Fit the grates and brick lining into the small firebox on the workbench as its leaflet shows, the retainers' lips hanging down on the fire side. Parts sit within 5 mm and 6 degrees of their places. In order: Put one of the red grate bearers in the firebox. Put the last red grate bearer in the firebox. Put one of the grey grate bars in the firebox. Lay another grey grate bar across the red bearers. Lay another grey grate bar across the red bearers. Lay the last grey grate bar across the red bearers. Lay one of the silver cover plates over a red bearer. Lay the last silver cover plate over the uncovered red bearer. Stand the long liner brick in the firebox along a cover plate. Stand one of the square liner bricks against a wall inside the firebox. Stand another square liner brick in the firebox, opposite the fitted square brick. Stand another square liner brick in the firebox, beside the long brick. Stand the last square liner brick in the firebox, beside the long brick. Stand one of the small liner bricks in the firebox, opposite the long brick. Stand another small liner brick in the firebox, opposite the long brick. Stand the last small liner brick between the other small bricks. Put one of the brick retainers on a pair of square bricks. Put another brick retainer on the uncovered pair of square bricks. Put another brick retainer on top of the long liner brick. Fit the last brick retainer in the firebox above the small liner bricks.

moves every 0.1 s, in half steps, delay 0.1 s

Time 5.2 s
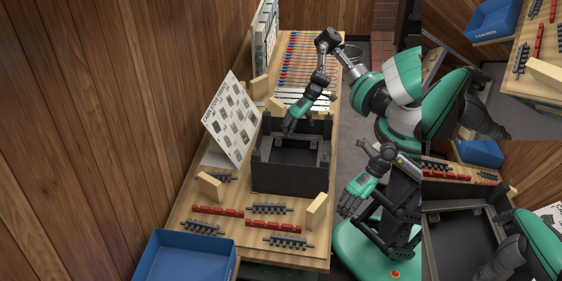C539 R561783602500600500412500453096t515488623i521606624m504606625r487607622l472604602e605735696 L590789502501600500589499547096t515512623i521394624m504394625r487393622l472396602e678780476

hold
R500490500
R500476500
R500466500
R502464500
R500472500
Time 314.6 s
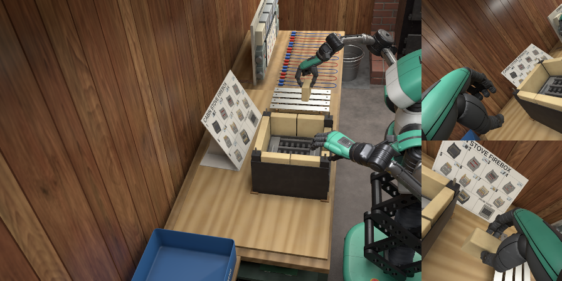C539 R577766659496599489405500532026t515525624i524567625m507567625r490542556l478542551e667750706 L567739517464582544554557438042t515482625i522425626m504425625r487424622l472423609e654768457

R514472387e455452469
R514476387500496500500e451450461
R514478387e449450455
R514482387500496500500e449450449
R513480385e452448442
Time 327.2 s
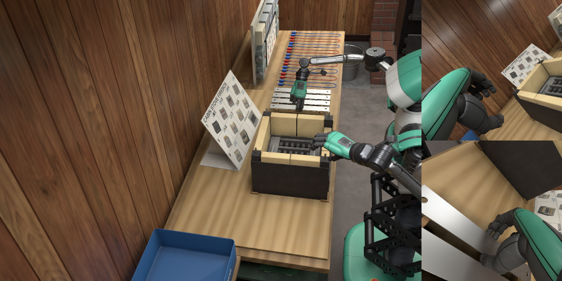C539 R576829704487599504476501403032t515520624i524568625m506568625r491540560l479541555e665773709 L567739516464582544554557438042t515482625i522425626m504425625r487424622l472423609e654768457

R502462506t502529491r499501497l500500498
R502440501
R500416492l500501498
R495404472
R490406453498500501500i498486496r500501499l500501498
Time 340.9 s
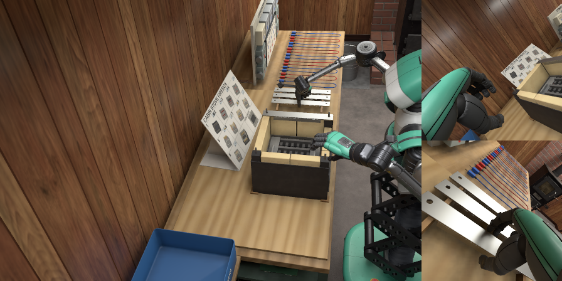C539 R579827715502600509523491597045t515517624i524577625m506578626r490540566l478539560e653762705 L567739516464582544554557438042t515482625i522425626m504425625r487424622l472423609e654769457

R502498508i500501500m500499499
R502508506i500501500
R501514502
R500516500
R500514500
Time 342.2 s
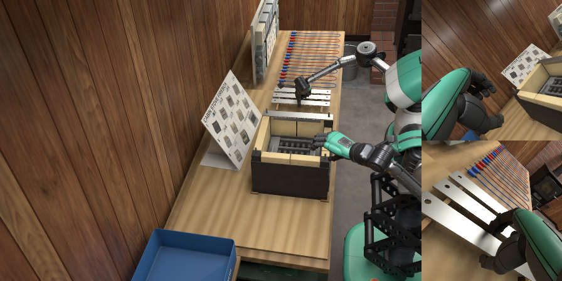C539 R579829717502600509523491597038t516520624i524574625m506573625r490540566l478539560e653763705 L567739516464582544554557438042t515482625i522425626m504425625r487424622l472423609e654769457

Rt499504500i499500500m500501500
Rt500504499i499497499m500497499
Rt501515496i499492498m500492497r500501498l500500498
Rt502524493i499486497m499486496r500500497l501500497
Rt502526492i499485496m499486495r500500497
Rt502526492m499485495r500500497l501501497
R499498498m500486495r500500497
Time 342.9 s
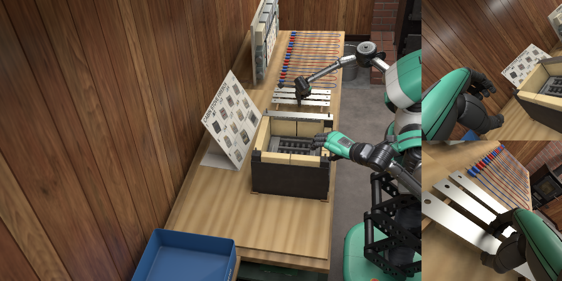C539 R579829717502600509523491597032t515524624i524571625m506571625r490540563l479539557e653763705 L567739517464582544554557438042t515482625i522425626m504425625r487424622l472423609e654769457

R499492498r500500497l500500498
R500486500r500500497l500500498
R502474506
R503460512t503527491i498487497r500501497l500501498
R504436507
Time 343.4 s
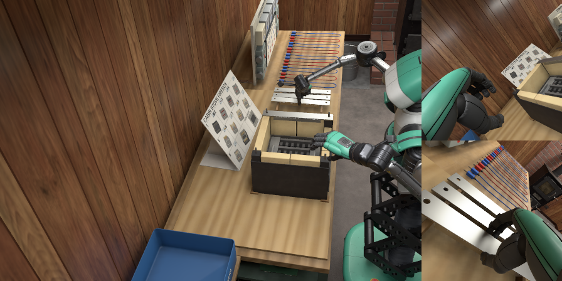C539 R579826718502600509523491597032t515523624i524570625m507570625r490540559l479540553e654762706 L567739517464582544554557438042t515482625i522425626m504425625r487424622l472423609e654769457

R502410501e512472497
R499392498i499486497r499501499l500501498e509462496
R499384496500496500500
R498384486500488500500
R495386474500480500500r500501499
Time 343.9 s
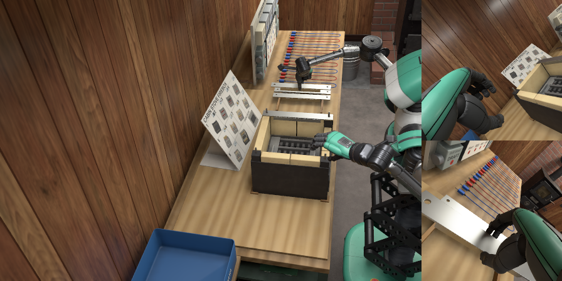C539 R579802718502600509521491597032t516523624i524571625m507570625r490542557l478542551e657756705 L567739516464582544554557438042t515482625i522425626m504425625r487424622l472423609e654769457

R490398455500470500500
R486410440500462500500e506468492
R485426427500456500500e504468491
R483440420500454500500e502474491
R482454416498452501500e498482492
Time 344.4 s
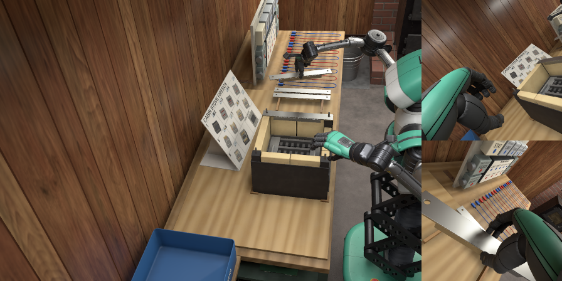C539 R576778701499600509485491598032t516523624i524571625m507570625r490542556l478542551e659747703 L567739516464582544554557438042t515482625i522425626m504425625r487424622l472423609e654769457

R482460414498450501500e498482492
R481468412498448501500
R481472412498448501500
R481480412498450501500
R481484412498450501500
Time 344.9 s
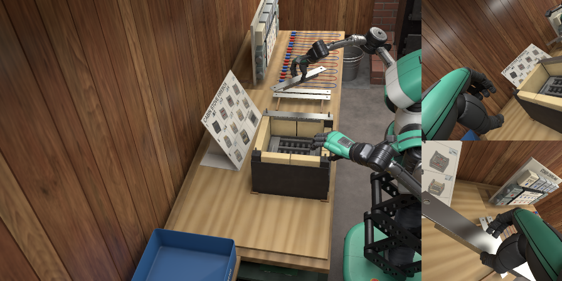C539 R571771681496600507446492584032t516523624i524571625m507570625r490542556l478542551e658744702 L567739516464582544554557438042t515482625i522425626m504425625r487424622l472423609e654769457

R481488410498448501500e487490491
R481490412498448501500e487490491
R481492412500448500500e483492490
R481494410498448501500e479496489
R481496410498448501500e476498488
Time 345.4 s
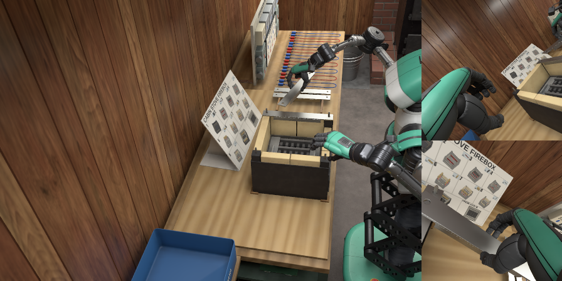C539 R566769657494600505414492550032t516523624i524571625m507570625r490542556l478542551e654742699 L567739516464582544554557438042t515482625i522425626m504425625r487424622l472423609e654768457

R481496412498448501500e474498486
R481496412498448501500e471496483
R481494412498448501500e468498481
R481496412498448501500e463502479
R479496411498448501500e458504476
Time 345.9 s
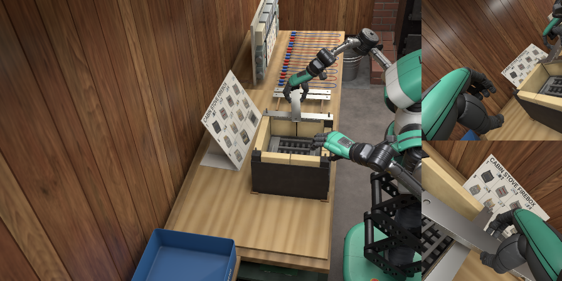C539 R561769633493600501400493504032t516523624i524571625m507570625r490542556l478542551e646741695 L567739516464582544554557438042t515482625i522425626m504425625r487424622l472423609e654769457

R477496411498450501500e458504474
R479496412498450499500e452506467
R479496412498448499500e451508463
R479494412498448501500
R479496412498450501500
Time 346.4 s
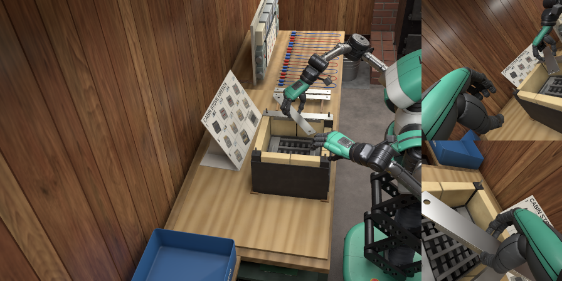C539 R556768610495600498409494458032t516523624i524571625m507570625r490542556l478542551e634742687 L567739516464582544554557438042t515482625i522425626m504425625r487424622l472423609e654768457

R479496412500450500500
R481496410500448500500
R481496410498448501500e449516431
R481498412498450501500
R482496414501450502500
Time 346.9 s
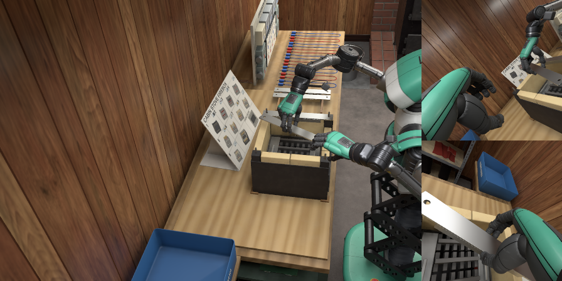C539 R550768586497600496438495421032t516523624i524571625m507570625r490542556l478542551e619746671 L567739516464582544554557438042t515482625i522425626m504425625r487424622l472423609e654768457

R483496418501452502500
R483496428500458500500
R489496443500468500500
R493496458498476501500e494494437
R496496478499486502500
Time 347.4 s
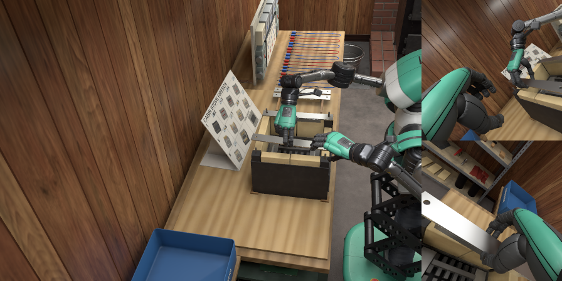C539 R546768567500600495472495404032t516523624i524571625m507570625r490542556l478542551e610750647 L567739516464582544554557438042t515482625i522425626m504425625r487424622l472423609e654768457

hold
hold
R501496504500502500500
hold
hold
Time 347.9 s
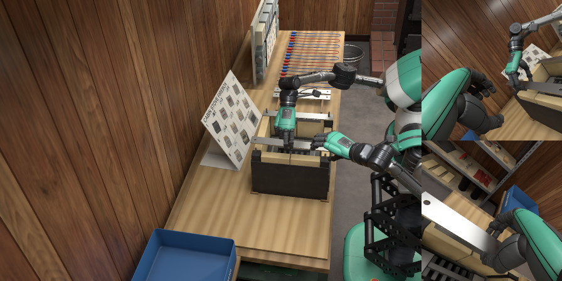C539 R546768565499600495475495403032t516523624i524571625m507570625r490542556l478542551e610749642 L567739516464582544554557438042t515482625i522425626m504425625r487424622l472423609e655768457

R502494499
hold
R502502499
R504516499499496502500e501500510
R504522499e502496514
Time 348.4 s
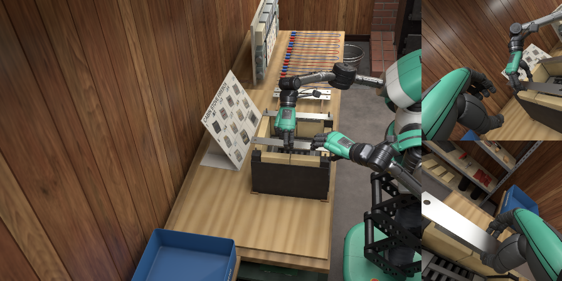C539 R546769565499600495476495403032t516523624i524571625m507570625r490542556l478542551e610749643 L567739516464582544554557438042t515482625i522425626m504425625r487424622l472423609e655768457

R502520501501496502500e503498512
R502510501e502498506
R504508501500498500500e502502506
R502502499e501502502
R500500500e502500501
